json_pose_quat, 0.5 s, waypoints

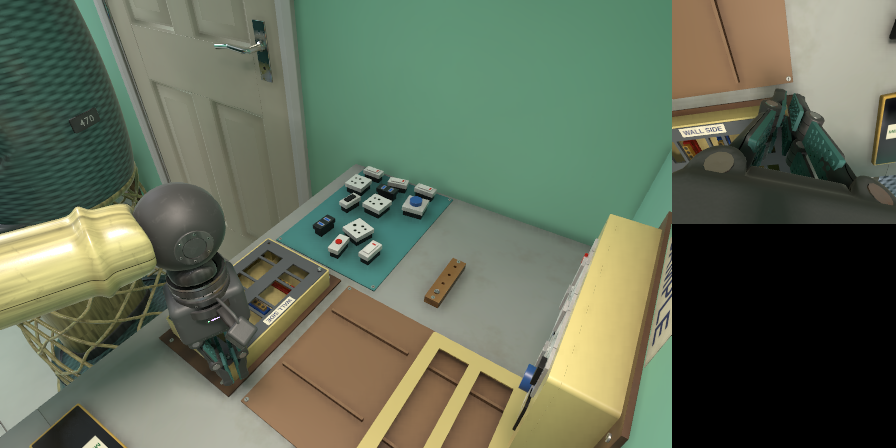R 661 -265 839, 2 -1 -100, -64 -77 0, 7. Camera 924 -485 1321, -31 70 -64, 93 37 -4
{"arm": {"position": [0.661, -0.265, 0.839], "rotation": [0.003, 0.941, -0.339, 0.010], "gripper": 0.007}}

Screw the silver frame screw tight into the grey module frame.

{"arm": {"position": [0.648, -0.272, 0.837], "rotation": [0.012, 0.696, -0.718, 0.008], "gripper": 0.000}}
